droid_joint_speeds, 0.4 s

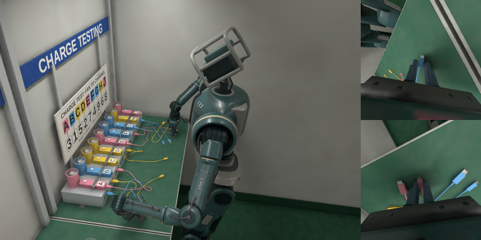R joints 38 82 -82 114 61 -54 -130, 282 -394 13, 0 -1 -100, 16 99 -1, 11. L joints 8 42 -16 88 77 -102 143, 322 286 23, -36 -50 -79, 64 48 -60, 19. Torso joints 480. Base. Camera 111 1105 1068, 8 -84 -53, -99 -13 6

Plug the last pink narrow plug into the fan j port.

[0.00, 0.00, 0.00, 0.00, 0.00, 0.00, 0.00, 1.00, 0.01, 0.01, -0.03, -0.03, 0.04, 0.02, -0.03, 1.00, -0.001, 0.000, 0.000, 0.000]
